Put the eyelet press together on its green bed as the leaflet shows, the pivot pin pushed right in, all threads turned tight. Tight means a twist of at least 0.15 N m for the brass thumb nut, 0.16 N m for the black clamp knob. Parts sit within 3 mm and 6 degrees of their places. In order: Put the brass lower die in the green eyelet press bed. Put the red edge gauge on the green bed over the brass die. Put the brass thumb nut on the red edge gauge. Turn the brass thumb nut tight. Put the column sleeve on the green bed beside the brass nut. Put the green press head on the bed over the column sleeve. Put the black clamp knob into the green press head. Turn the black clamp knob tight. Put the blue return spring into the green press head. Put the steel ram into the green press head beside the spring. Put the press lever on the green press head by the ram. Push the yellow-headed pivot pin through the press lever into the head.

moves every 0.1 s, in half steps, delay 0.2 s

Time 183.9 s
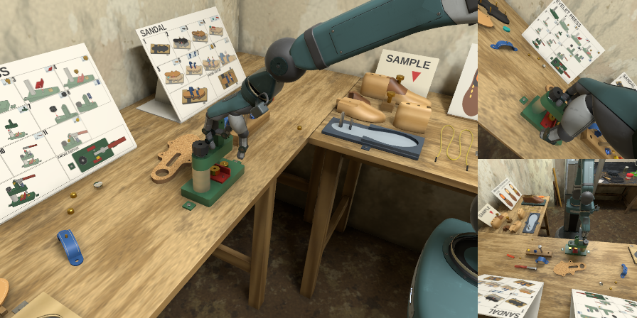C533 R499606417500600500411500546034t515509624i515574625m506543574e597516370

R466504506i500511501
R473504517500500500500i499515501
R481504529500504500500i499519501
R496502538500506500500i496520500
R510504540500508500500i495515499
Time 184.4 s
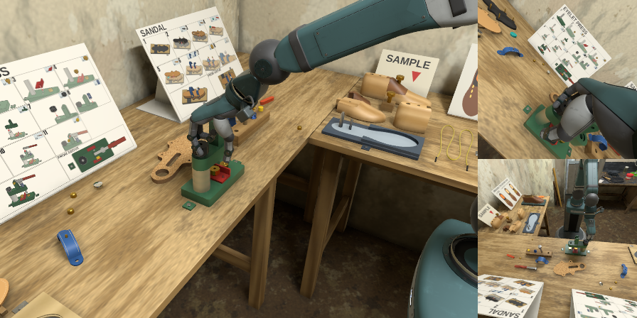C533 R491606416500600501410500543034t515509624i520573625m506543574e591518373

R521502529500508500500i495506499
R525500515500506500500i496501500
R526500503i499495500
R528500495i501492501
R523500485i502490501
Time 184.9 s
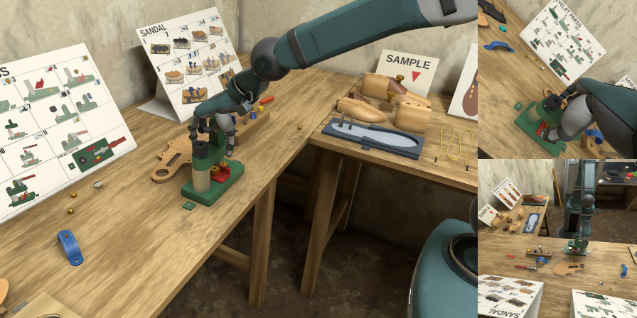C533 R495607423500600500412500548044t515509624i514593625m506543574e593518373

R517500475500498500500i503488501
R502498466500494498500i504486501
R490500460500490498500i505486501
R472502463
R465504474500490500500i503502501
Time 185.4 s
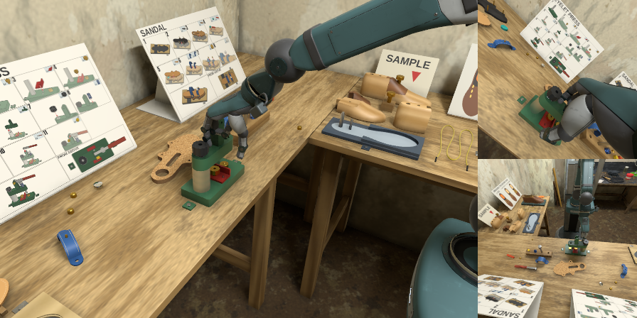C533 R500607420500600500412500548037t515509624i513579625m506543574e597516371

R466504492i502508501
R468504506500498498500i501512501
R473504517i499516501
R481504529500504500500i498519500
R496504536500506500500i496517500
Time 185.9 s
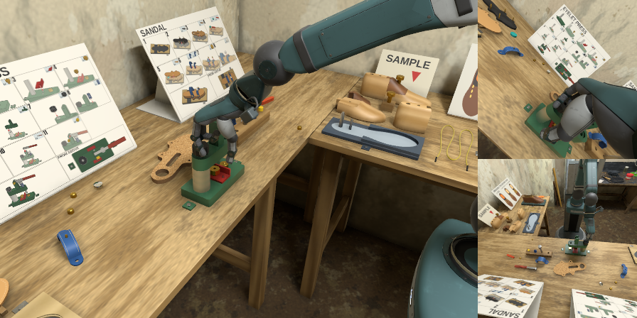C533 R493606416500600500410500543033t515509624i519572625m506543574e592518372

R508502538500508500500i495511499
R519500527i496503499
R525498515500504500500i497498500
R528500503500504500500i500494500
R528500493i500492501
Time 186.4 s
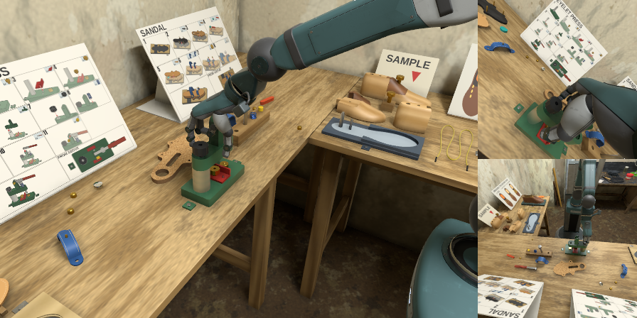C533 R494607423500600500412500547043t515509624i515592625m506543574e592518374

R523500483500498500500i501490501
R517500473i502488501
R504500466500494498500i504487501
R490502460500490498500i505487501
R484502469i504495500
